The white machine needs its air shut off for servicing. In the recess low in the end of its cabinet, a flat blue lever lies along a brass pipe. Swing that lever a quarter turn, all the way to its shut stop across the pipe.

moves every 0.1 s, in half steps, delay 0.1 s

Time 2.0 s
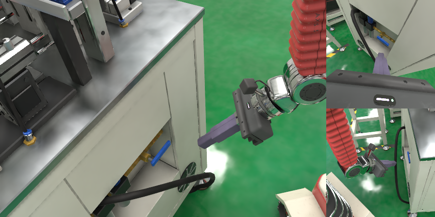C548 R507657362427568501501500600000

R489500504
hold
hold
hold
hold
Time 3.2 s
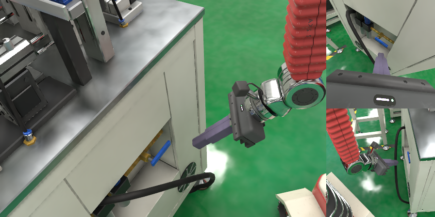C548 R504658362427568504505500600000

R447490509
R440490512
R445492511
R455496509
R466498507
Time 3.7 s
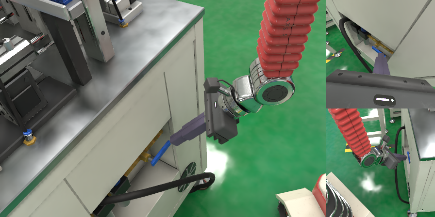C548 R490656365427568504505500600000

R472500504
R476506505
R481512504
R492518507
R500522508
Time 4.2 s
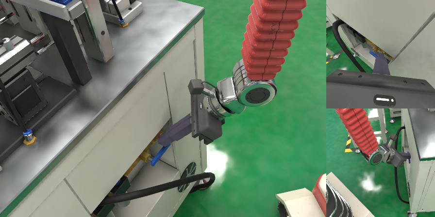C548 R483658366427568504505500600000

R503526505
R502530500
R500534500
R500536500
R496534499
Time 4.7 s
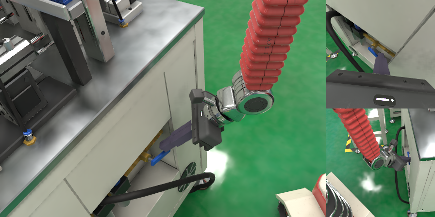C548 R483666367427568503504500600000

R494534499
R489532496
R488530491
R486524487
R487520485
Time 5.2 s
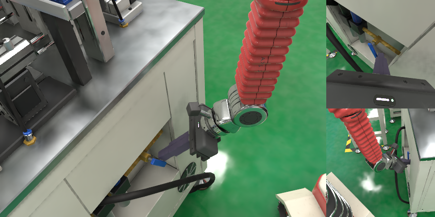C548 R481675366427568503505500600000

R487516485
R489514485
R489508483
R491504484
R493502486
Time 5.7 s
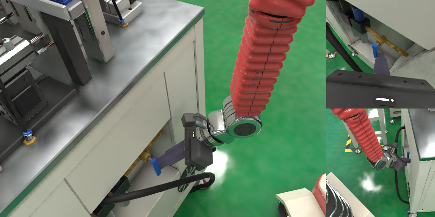C548 R478678362427568504505500600000

R494500489
R496500491
hold
hold
R513488499
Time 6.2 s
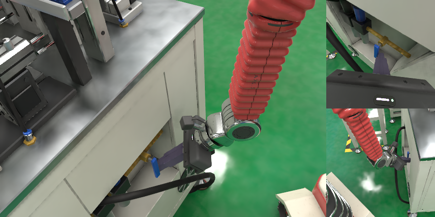C548 R477678361427568504505500600000

R532474505
R553456503
R562442505500500502540
R567438504500500500540
R565438501500500500540
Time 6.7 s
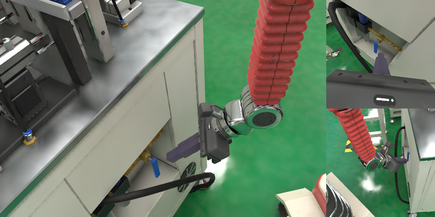C548 R489669362427568504505500600000

R566436499500500500540
R566438498498500500540
R557444500498500500540
R545454499500500500540
R533468499500500500540
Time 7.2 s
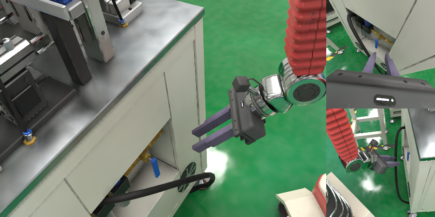C548 R506653362427568504505500600038

R521480498500500500540
R508490500500500500540
R502496500500500500540
R500498500500498500540
R500498500500500500540
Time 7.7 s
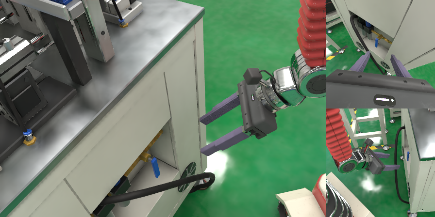C548 R510650362427568504505500600083

R500498500500500500540
hold
hold
hold
hold
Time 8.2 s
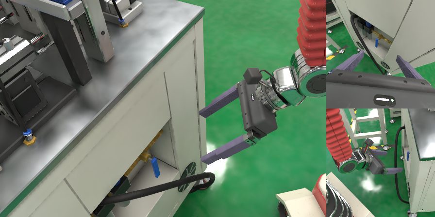C548 R510650362427568504505500600128

hold
hold
hold
hold
hold
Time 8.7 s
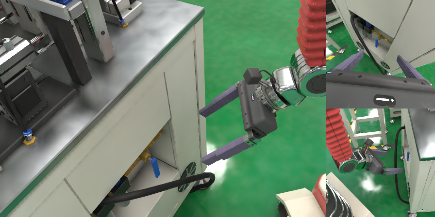C548 R510650362427568504505500600128

hold
hold
hold
hold
hold
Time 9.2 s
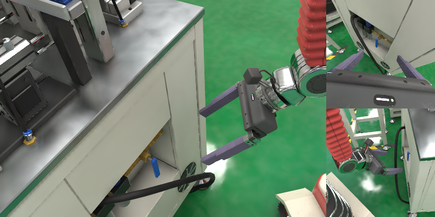C548 R510650362427568504505500600128

done
